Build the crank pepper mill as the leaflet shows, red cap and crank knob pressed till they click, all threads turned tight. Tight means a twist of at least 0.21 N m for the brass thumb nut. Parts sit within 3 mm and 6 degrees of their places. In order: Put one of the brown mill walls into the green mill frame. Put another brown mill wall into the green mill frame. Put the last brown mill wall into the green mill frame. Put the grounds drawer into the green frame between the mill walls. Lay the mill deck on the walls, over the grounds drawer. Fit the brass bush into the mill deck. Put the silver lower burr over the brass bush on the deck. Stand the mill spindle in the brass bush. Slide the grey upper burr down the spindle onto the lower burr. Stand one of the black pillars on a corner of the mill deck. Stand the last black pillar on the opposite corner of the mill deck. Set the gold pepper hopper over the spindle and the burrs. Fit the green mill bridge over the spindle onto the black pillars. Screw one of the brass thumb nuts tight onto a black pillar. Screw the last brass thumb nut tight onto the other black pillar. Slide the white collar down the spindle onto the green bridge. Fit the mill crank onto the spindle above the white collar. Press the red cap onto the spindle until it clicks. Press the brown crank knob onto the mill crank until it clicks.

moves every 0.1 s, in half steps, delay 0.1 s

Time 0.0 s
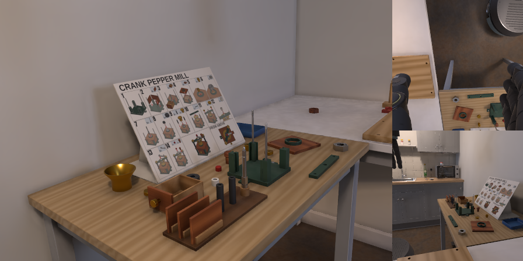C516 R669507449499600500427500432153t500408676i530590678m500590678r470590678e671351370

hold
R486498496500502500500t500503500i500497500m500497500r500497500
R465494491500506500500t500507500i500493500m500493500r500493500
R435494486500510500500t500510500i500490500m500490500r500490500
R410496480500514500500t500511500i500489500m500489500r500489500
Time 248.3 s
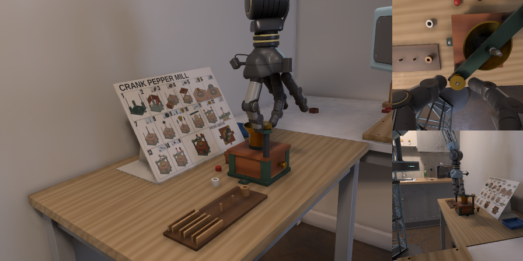C516 R538560453500600500573500569035t500470676i530625657m500528678r470625657e550387402

R500500500t500502500m500498500
R502502501t500505500m500495500
R503504499502502501500t500509500m500491500
R500504500502504501500m500493500
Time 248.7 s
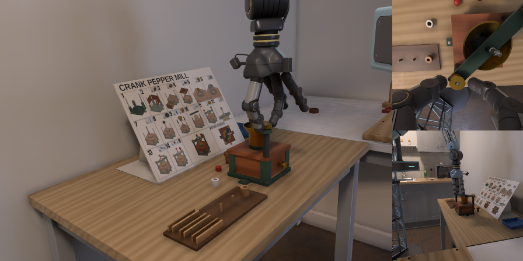C516 R538560453500600500573500569032t500471676i530625657m500526678r470625657e550387402

R500500500500506500500t500507498i500497502m500490497r500497503
R500500500500508500500t500514495i500493506m500479491r500494505
R500500500500514500500t500522490i500493506m500466483r500493506
R500500500500526500500i500492506r500492506
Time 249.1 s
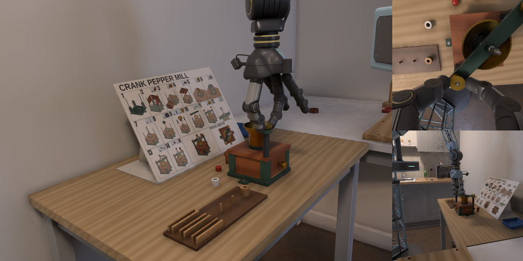C516 R538560453499600500575500566021t500477675i530622659m500521677r470623659e550387402

R500500500500536500500t500523490i500492506m500465483r500492506
R500498500500540500500i500492506r500492506
R502498501500540500500i500492505r500492505
R502498501500540500500i500492505r500492505e476508482
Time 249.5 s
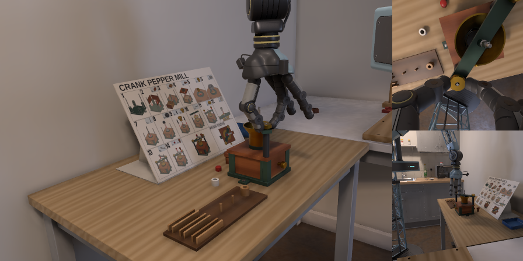C516 R538560453499600500590500544020t500477675i530612667m500520677r470612667e547388399

R500498500500540500500i500492505r500492505
R500498500500540500500i500492505r500492505
R502498501500540500500i500492504r500492505
R502498501500540500500i500493503r500492504
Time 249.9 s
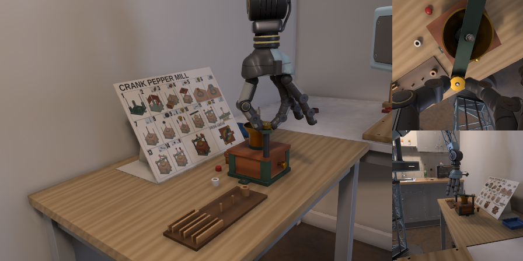C516 R538560453500600500598500520020t500477675i530603672m500520677r470604672e543390397

R500498500500538500500
R502498501500528500500i500496502
R502498501500518500500r500497501
R502498501500514500500
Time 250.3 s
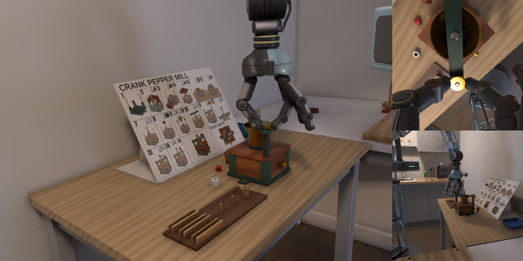C516 R538560453500600500600500494020t500477675i530596676m500520677r470596676e539391394

R502498501500514500500
R502498501500516500500
R500500500500496500500
hold
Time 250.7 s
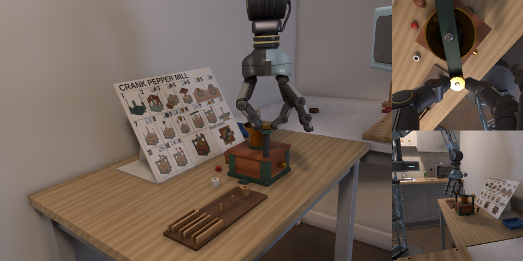C516 R538560453500600500599500486020t500477675i530594677m500520677r470594676e539391393

hold
hold
hold
Rt500514495m500478491
